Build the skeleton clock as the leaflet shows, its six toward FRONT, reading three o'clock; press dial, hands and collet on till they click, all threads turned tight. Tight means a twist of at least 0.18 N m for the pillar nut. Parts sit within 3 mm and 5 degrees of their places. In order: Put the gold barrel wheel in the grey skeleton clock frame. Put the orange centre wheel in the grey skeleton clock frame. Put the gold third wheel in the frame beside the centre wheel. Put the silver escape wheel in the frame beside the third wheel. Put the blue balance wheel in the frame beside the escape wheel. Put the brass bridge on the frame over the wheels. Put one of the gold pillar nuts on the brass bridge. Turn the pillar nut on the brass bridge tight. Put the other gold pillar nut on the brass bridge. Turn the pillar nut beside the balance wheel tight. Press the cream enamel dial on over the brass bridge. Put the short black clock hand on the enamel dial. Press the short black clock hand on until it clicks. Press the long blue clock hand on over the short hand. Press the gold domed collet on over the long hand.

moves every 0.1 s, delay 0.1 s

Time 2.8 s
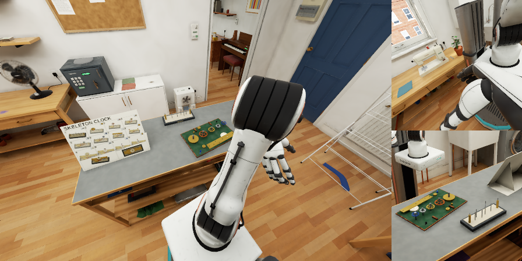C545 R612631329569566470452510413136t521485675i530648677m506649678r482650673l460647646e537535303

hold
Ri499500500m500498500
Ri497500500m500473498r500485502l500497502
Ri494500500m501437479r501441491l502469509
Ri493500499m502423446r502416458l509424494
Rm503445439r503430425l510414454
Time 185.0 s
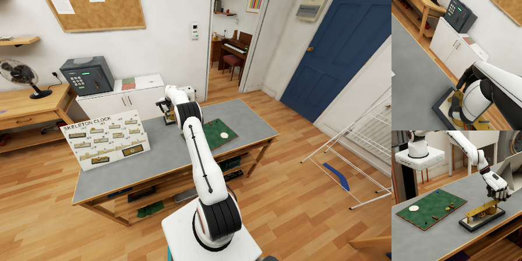C546 R441673472499600500438500578011t524544655i525591657m509562605r486557594l470555585e498582355

Rt500499500i500496500
Ri500496500
Ri501496500
Ri501496500
Ri501496500
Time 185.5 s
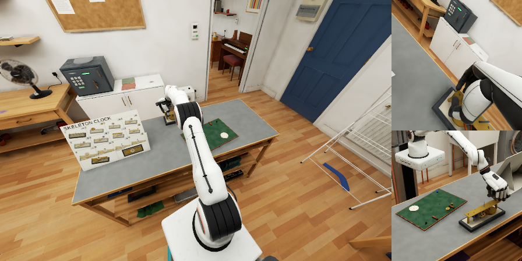C546 R441673472499600500438500578010t524542655i525586657m509562605r486557594l470555585e498582355

Ri500496500
Ri500495500
Rt501505498i500497498r500500499
R501499499t501511496i501492495m500500496r500500496l500500497
Rt501513495i502491494l501500496
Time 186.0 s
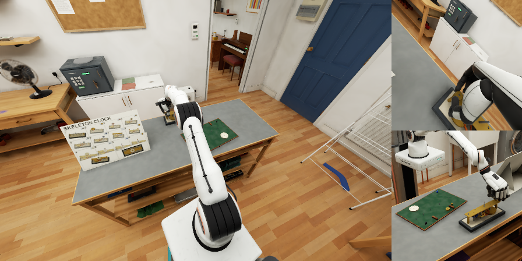C546 R441674472499600500438500578006t525545654i526582657m509562604r486557593l470555584e498582355

Rt501512496i502489495m500500495r500500496l501501496
Rt500512496i502489495m500500495r500500496l501501496
Rt500513495i502488494r500500496
Rt500514494i502487492m500500496r500501496l500501497
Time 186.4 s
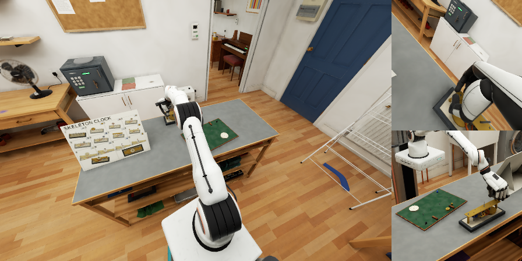C546 R441674472500600500438500578000t526550653i527577655m509562598r486557587l470556579e498582355

Rt500515493i503486491m500500496r499501496l500501497
Rt500516492i503485490m500500496r499501496l500501497
R504495502500501500500t500516492m500500496r499501496l500501497
R504495503501508500500t501519492i502486493m500501496l500501497
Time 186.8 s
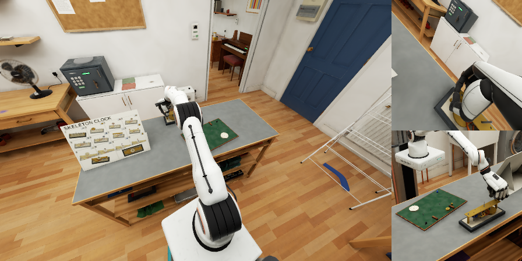C545 R441674471500600499438500579000t527554651i529570651m509562593r486558582l469558575e498582355

R504495504501515500500i501486493r500502498
R504495504500519500500t501519491i502485492m500502498r500502498l500501498
R506496503500520500500t501520490i503484490
R506496503501520500500i503484490r499502499
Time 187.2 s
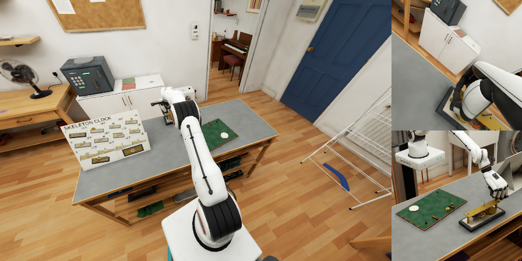C546 R440674471499600499460500592000t526555652i528570653m509564589r486560580l469559572e495578352

R506496503501519500500t502520490i503483490
R506497502500519500500t502521489i503482489
R507497502500519499500i503483489
R507497501500520499500t502522489
